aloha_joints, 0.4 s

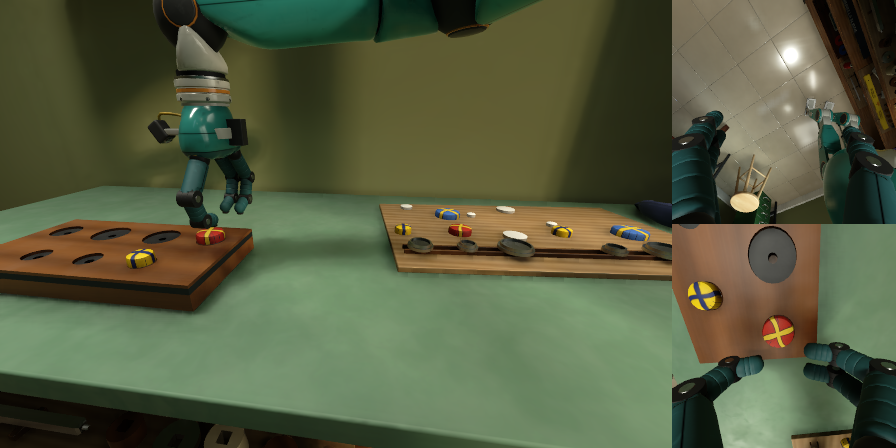R joints 100 58 -75 91 90 -84 104, 551 -172 67, 1 0 -100, 66 -75 1, 39, tips 0 -29 129, 12 27 131, -12 27 131. L joints -43 96 101 119 -61 115 -48, 272 425 312, -1 1 -100, 12 -99 -1, 126, tips 0 75 145, 12 -74 147, -12 -74 147. Torso joints 411. Base. Head -40 21. Camera 171 -59 199, 71 -60 -36, -64 -77 0
[-0.748, 1.672, 1.757, 2.076, -1.058, 2.009, -0.837, 1.00, 0.000, 0.075, 0.145, 0.012, -0.074, 0.147, -0.012, -0.074, 0.147, 1.753, 1.009, -1.316, 1.592, 1.565, -1.461, 1.820, 0.31, 0.000, -0.029, 0.129, 0.012, 0.027, 0.131, -0.012, 0.027, 0.131, 0.411, 0.000, 0.000, 0.000, -0.698, 0.368]

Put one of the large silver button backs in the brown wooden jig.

[-0.749, 1.672, 1.755, 2.077, -1.059, 2.007, -0.837, 1.00, 0.000, 0.075, 0.145, 0.012, -0.074, 0.147, -0.012, -0.074, 0.147, 1.679, 1.310, -1.306, 1.877, 1.594, -1.414, 1.800, 0.35, 0.000, -0.031, 0.129, 0.012, 0.030, 0.131, -0.012, 0.030, 0.130, 0.411, 0.000, 0.000, 0.000, -0.697, 0.368]
